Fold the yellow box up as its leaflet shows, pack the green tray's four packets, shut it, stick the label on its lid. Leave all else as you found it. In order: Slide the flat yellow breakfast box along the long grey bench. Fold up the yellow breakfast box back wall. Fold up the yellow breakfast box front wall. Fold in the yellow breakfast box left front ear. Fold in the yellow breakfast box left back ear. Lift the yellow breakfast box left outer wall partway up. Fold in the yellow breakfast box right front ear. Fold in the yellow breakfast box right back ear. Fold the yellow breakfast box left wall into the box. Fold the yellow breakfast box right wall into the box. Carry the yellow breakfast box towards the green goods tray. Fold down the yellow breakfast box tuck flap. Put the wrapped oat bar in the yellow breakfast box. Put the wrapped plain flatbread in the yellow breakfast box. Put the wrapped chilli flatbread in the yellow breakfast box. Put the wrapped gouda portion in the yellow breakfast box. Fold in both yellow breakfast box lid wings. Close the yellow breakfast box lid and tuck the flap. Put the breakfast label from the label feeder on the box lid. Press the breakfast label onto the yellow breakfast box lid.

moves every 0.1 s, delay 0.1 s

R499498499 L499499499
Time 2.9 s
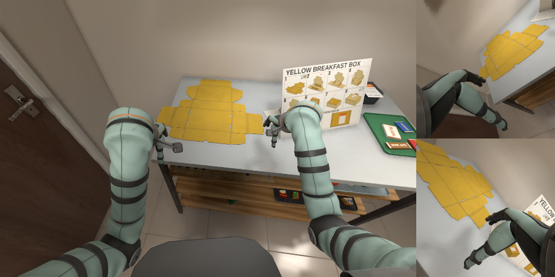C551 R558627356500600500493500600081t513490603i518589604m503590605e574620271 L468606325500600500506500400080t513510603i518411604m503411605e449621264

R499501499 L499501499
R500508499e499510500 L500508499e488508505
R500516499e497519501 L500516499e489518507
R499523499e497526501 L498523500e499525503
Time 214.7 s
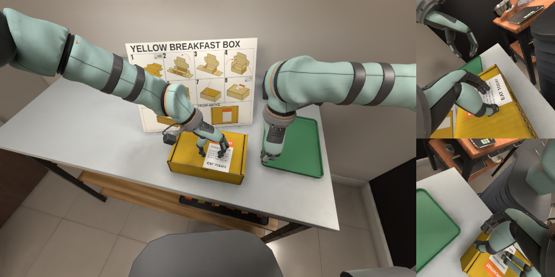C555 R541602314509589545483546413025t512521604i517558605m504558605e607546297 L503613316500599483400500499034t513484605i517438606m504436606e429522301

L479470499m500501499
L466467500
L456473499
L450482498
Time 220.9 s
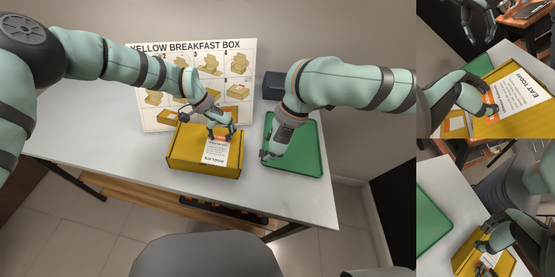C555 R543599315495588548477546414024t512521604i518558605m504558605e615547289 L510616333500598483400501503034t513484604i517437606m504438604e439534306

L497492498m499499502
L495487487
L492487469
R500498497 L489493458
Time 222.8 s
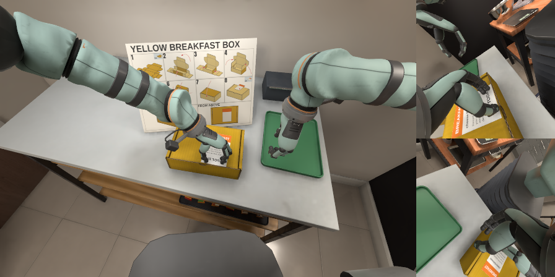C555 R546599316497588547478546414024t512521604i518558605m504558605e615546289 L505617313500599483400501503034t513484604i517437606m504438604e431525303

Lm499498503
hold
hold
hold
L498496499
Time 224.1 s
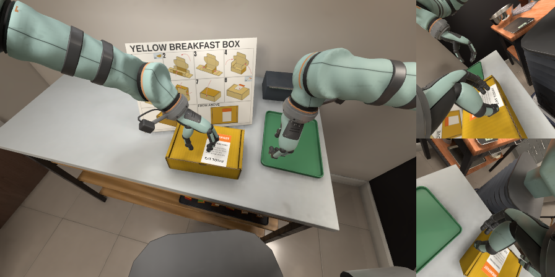C555 R546598315497588547478546414024t512521604i518558605m504558605e616545288 L493601314500599483400500502034t513484604i517437606m504437605e419514296

L450489506
L450489505
L452489505
L462491504
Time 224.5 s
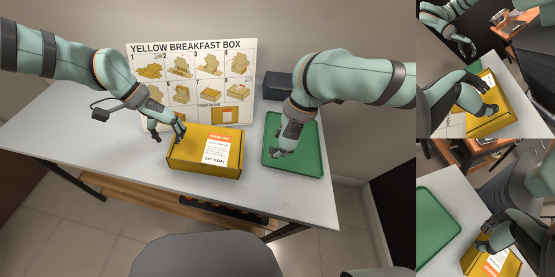C555 R546598315497588547478546414024t512521604i518558605m504558605e616546288 L472596317500598483400501502034t513484604i517437606m504437605e403513287

L473494503
L486497502
L496498500
hold
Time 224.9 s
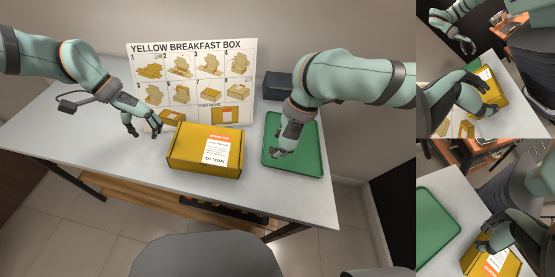C555 R546598315497588547478546414024t512521604i518558605m504558605e616546288 L460594319500598483400501502034t513484604i517437606m504437605e397513282

hold
hold
hold
hold
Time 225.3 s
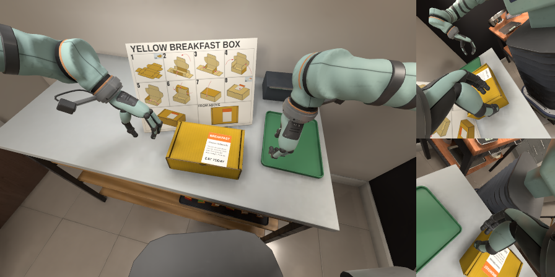C555 R546598315497588547478546414024t512521604i518558605m504558605e616546288 L459594319500598482400500502034t513484604i517437606m504437605e397513282

hold
hold
hold
hold
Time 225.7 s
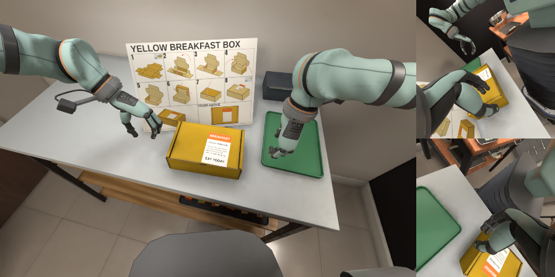C555 R546598315497588547478546414024t512521604i518558605m504558605e616546288 L459594319500598482400500502034t513484604i517437606m504437605e397513282

hold
hold
hold
hold
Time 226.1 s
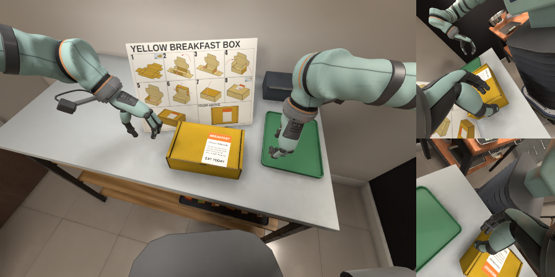C555 R546598315497588547478546414024t512521604i518558605m504558605e616546288 L459594319500598482400500502034t513484604i517437606m504437605e397513282

done
